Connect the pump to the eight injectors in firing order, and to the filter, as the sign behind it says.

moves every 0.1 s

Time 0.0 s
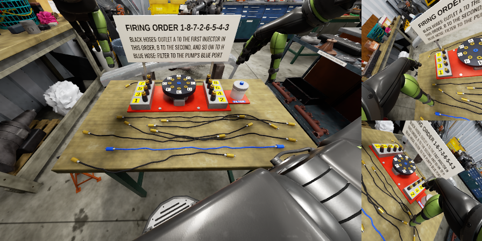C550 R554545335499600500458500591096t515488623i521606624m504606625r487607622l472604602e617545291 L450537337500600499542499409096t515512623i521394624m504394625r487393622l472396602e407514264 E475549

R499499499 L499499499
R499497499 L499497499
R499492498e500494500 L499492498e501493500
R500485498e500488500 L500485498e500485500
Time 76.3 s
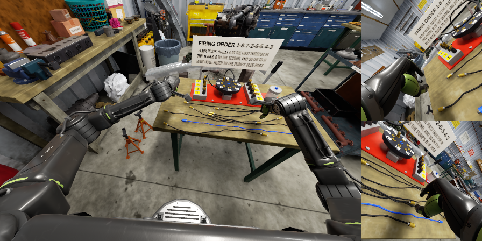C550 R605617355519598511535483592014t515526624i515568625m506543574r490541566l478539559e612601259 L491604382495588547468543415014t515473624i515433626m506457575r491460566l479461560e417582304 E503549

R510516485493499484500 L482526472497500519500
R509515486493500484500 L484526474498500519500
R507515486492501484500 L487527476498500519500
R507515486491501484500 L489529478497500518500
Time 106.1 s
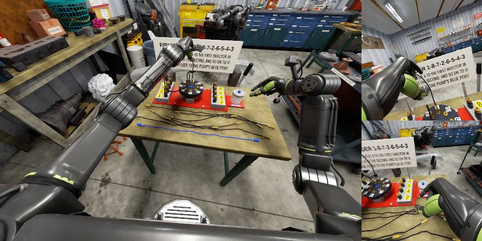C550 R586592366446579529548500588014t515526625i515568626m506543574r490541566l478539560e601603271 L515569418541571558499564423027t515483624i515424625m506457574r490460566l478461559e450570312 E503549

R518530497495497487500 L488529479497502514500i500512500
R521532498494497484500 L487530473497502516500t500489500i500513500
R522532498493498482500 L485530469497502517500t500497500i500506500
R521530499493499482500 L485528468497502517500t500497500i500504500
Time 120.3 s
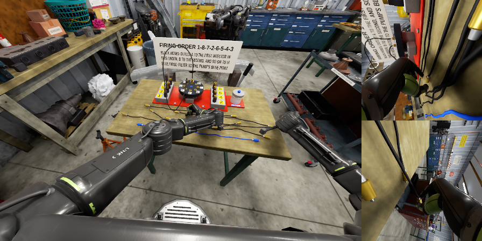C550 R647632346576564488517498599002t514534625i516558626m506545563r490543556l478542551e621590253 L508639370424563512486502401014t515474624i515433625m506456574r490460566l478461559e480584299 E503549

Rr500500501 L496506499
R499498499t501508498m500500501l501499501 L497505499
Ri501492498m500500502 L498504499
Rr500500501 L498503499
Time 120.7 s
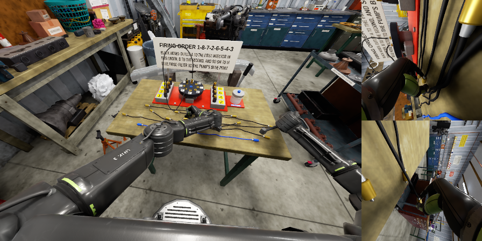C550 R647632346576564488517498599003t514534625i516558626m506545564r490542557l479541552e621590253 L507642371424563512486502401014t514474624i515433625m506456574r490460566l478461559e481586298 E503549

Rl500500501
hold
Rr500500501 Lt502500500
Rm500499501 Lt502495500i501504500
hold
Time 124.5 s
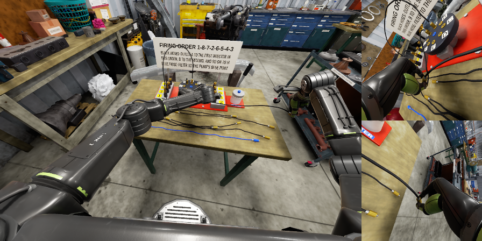C550 R637613352520593470546518587002t514534625i517557626m506545563r490543557l478541552e614583272 L502620380465593512532524408002t514466624i517442626m507455562r490457556l478458550e461574310 E503549

R484487507503501515500 L490483509507493485500e484494505
R483487508504501515500 L490484509507492486500
R482487508504501515500 L489485509506491486500
R480488508504501515500 L490485508506490486500
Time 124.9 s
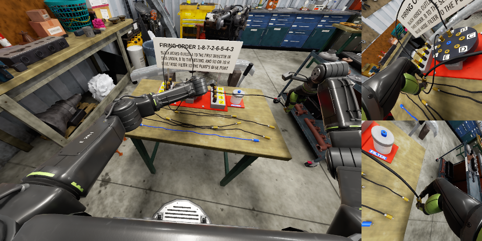C550 R631608356500597474543523587002t514534625i517557626m506545563r490543557l478541552e612581276 L500614384481597518545525414002t514466624i517442626m507455562r490457556l478458550e453572312 E503549

R479489508504501515500 L489487508506489487500
R478490508503501514500 L490488508506489488500
R478490508503501513500t503516495r500500499l500501499 L489488508505488488500t504487496
R476490509504501513500 L490488507504488488500
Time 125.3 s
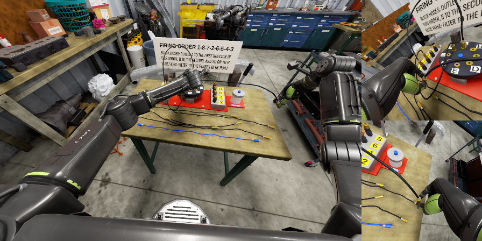C550 R620604361477595479539529588002t515534625i517557626m506545563r490543557l478541552e609580280 L496608389499597525565520427002t515466624i517442626m507455562r490457556l478458550e450572312 E503549

R477492509503501512500 L490490506503488490500
R479493508502500511500 L491492505503489492500
R481494506502500509500 L492493504502490494500
R483495505503500507500 L493494503502492495500
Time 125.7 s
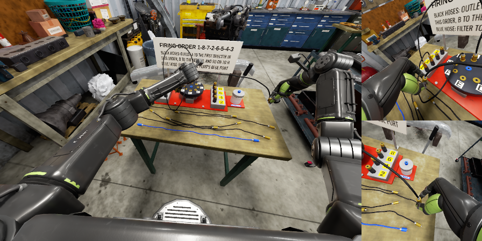C550 R610601365461590483534532589002t515534625i517557626m506545563r490543556l478542551e606580283 L493605392506595530579513440002t516466624i517442626m507455562r490457556l478458550e451571312 E503549

R489496503502500504500 L495495502501495496500
R495497500501500502500
hold
hold
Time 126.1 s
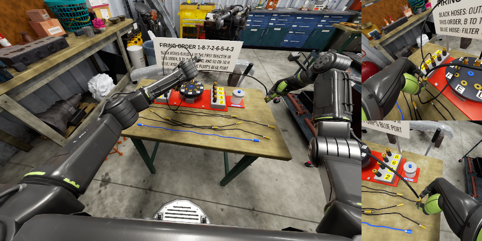C550 R607601366457589485533531589002t515534625i517557626m506545563r490543556l478542551e605581284 L492604393508595531582511444002t516466624i517442626m507455562r490457556l478458550e451570312 E503549

hold
B503498499
B511493495
L499500500500499500500 B522486490
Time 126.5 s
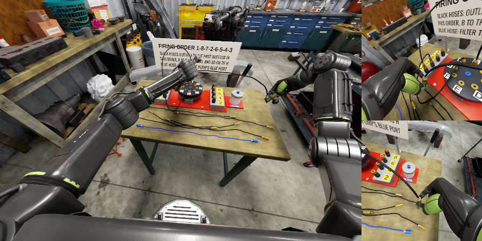C550 R608600366458589485533531589002t515534625i517557626m506545563r490543556l478542551e605581285 L492604394508595531582511444002t516466624i517442626m507455562r490457556l478458550e452570313 E503549

L502501502 B532479485
Lt501486496 B539473482
B544470480
B544470480
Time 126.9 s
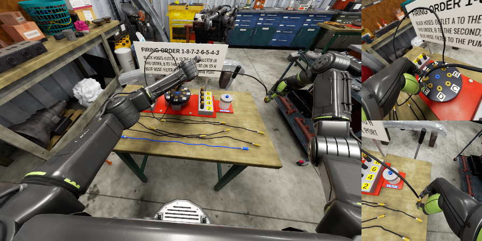C550 R608601366457589484533531589002t515534625i517557626m506545563r490543556l478542551e605581284 L492605394508595530582511444002t515466624i517442626m507455562r490457556l478458550e453570312 E503549

B541472482
R496495495 B535476484
Rt504517495l501500500 B526482488
B515490493
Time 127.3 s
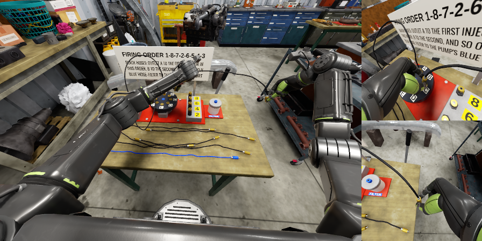C551 R607601365457589484533531589002t515534625i517557626m506545563r490543556l478542551e604581282 L491604392507595530582511444002t515466624i517442626m507455562r490457556l478458550e450570311 E503549

hold
hold
hold
hold
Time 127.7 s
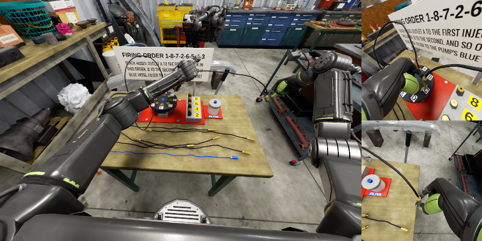C550 R607600366457589485533531589002t516534625i517558626m506545563r490543556l478542551e606582284 L492604393508595531582511444002t515466624i517442626m507455562r490457556l478458550e451571313 E503549

hold
hold
hold
Rt501516494
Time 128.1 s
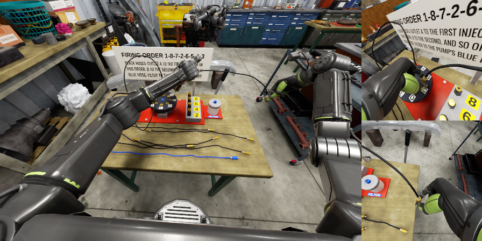C550 R607601366457589484533531589002t517534625i517558626m506545563r490543556l478542551e604581284 L492604393508595531582511444002t515466624i517442626m507455562r490457556l478458550e451570312 E503549

hold
hold
hold
hold
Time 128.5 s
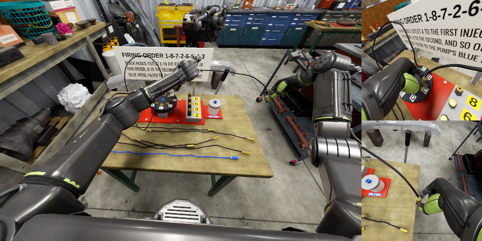C550 R607601366457589485533531589002t516534624i517558626m506545563r490543556l478542551e605581284 L492604393508595531582511444002t515466624i517442626m507455562r490457556l478458550e452570312 E503549

hold
hold
hold
hold
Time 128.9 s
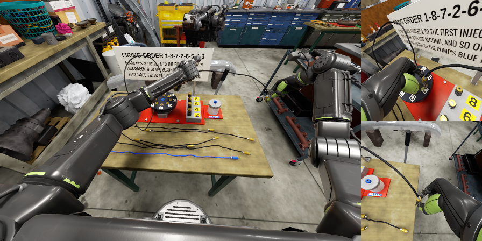C550 R607601366457589485533531589002t516534624i517558626m506545563r490543556l478542551e605581284 L492604393508595531582511444002t515466624i517442626m507455562r490457556l478458550e451570312 E503549

hold
R492498502502500503500 L496497500501497498500t503486495i501513495
R485496505503499505500 L493495502502493496500
R479495507504499507500 L490494504503491494500
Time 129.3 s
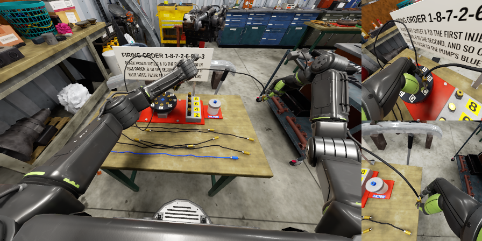C550 R604600367454588486531531590002t516534624i517558626m506545563r490543556l478542551e604582284 L491603394509594532585510449002t515466624i516442626m507455562r490457556l478458550e451570312 E503549

R474494509506499509500 L489494504504489493500
R468495513507498511500 L485495505504486493500
R462495516507498512500 L484495505504485493500
R458496518507498511500 L485495504504486494500
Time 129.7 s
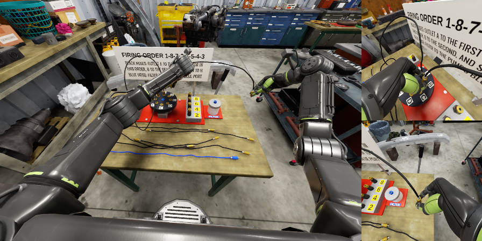C550 R589598374439579494524526594002t516534624i517558626m506545563r490543556l478542551e599585287 L485601397511591541595502469002t515466624i516442626m507455562r490457556l478458550e452569312 E503549

R454497519506499509500 L487497502504489495500
R452498519504499505500 L490498501502493496500
R452498519 L493499499501497498500
R452499519501500499500 L497499498501500499500
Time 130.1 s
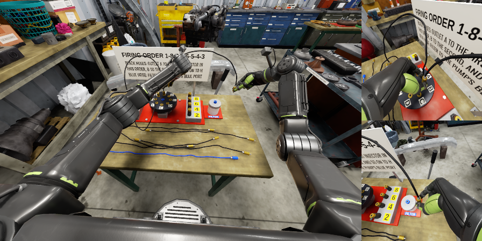C550 R568598383435576496521523595002t516534624i517558626m506545563r490543556l478542551e589588292 L482601398512589544597498477002t515466624i516442626m507455562r490457556l478458550e452569312 E503549

R452501519 L501501497
R452502518500500498500 L504501497501500499500
R452502517 L506502496501500498500
R451503516 L506502496
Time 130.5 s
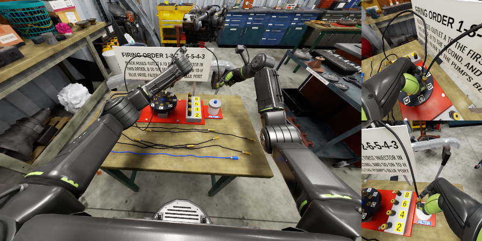C550 R548600391436577496521523595002t516534624i517558626m506545563r490543556l478542551e577585298 L484602397514588545597497477002t516466624i516442626m507455562r490457556l478458550e452571312 E503549

R451505516501500499500 L506503497500500498500
R451507516501500498500 L504505498500500498500
R453508517501500498500t502517494i502483494 L499508498500500498500t501487496
R455512518502500497500t502520493i502480492 L492511498502500498500
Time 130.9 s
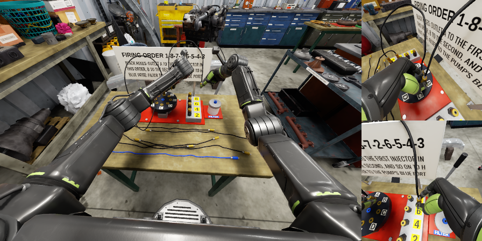C550 R527604399438579496521521595002t516534624i517558626m506545563r490543556l478542551e564581303 L485605397516588545597494477002t516466624i516442626m507455562r490457556l478458550e453572312 E503549

R459516518504500497500t502523491i503477490 L487513498504500498500
R470515513507501499500t503526490i505474489 L487513498507500499500
R482512507510501501500t503528488i506472487 L492510497509500500500e485513497
R492511503509500501500t503531486i506469485 L497508497509500501500e490510497
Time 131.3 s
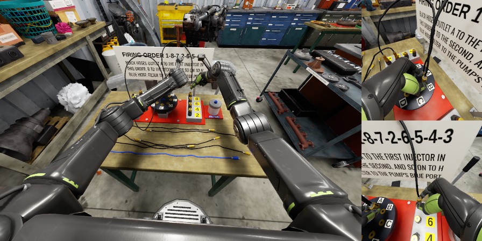C550 R516611405439579505522511597001t516535624i516558626m506545563r490543556l478542551e555579304 L481611397517582555597496476002t515466624i516442626m507455562r490457556l478458550e446579310 E503549

R496510501508500501500t502523491i505476490 L499506497507500501500e495509497
R498508500506501501500t501515495i503484494m500501499 L499506498505500501500e498506498
R498509499504501501500 L499506498504500501500
R499504499502500501500
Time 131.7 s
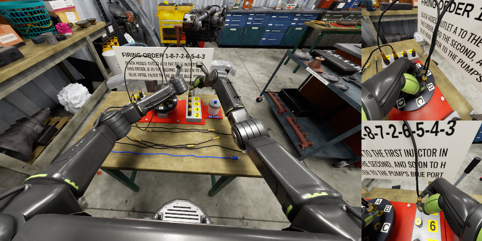C550 R514615406438578511522504597002t515535624i516558626m507546562r490543556l478542551e555585302 L481614397516578560597499476002t515466624i516442626m507455562r490457556l478458550e443582309 E503549

hold
R500498498
hold
hold
